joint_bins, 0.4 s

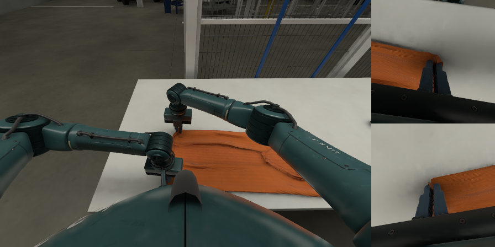R joints 68 -2 -83 52 69 -82 -122, 530 31 818, 1 1 -100, -7 -100 -1, 5. L joints 67 29 -99 119 63 -84 87, 306 65 820, 0 0 -100, 11 99 0, 4. Torso joints 410. Base. Head 0 48. Camera 108 0 1336, 67 0 -74, 0 -100 0

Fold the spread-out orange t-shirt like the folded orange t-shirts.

133 139 131 146 130 119 135 0 134 121 134 131 138 120 137 15 129 128 128 128 128 128
